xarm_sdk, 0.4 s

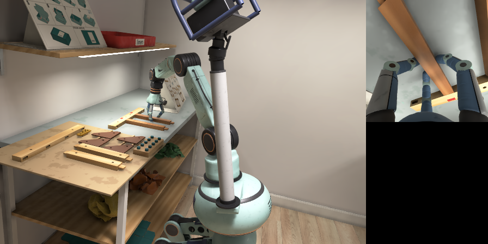R 422 -381 14, 0 1 -100, 87 50 1, 34, tips 0 -23 146, 27 13 147, -20 9 145. Base. Camera -146 1157 534, 23 -92 -31, -95 -28 12
arm.set_servo_cartesian([421.5, -381.0, 14.5, 179.7, -0.4, 120.0])
arm.set_gripper_position(205)
arm.move_thumb(0.0, -23.4, 146.2)
arm.move_index(26.7, 13.0, 146.5)
arm.move_middle(-20.0, 9.5, 145.4)
base.move(0.0, 0.0, 0.0)

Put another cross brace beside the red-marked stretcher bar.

arm.set_servo_cartesian([422.7, -380.8, 11.5, 179.7, -0.2, 119.8])
arm.set_gripper_position(265)
arm.move_thumb(0.0, -28.9, 146.3)
arm.move_index(31.4, 16.2, 146.5)
arm.move_middle(-25.4, 12.3, 145.5)
